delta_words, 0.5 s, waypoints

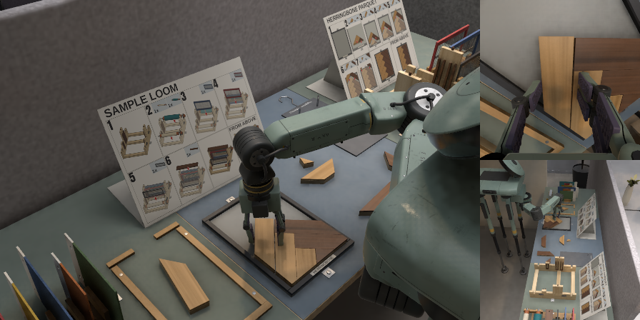R 60 817 772, 13 99 0, 99 -13 -4, 53. Base. Camera 1677, 0 62 79, 100 0 0

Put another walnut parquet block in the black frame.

R right 5 up 32 away 4 tipnear 1 B500500500
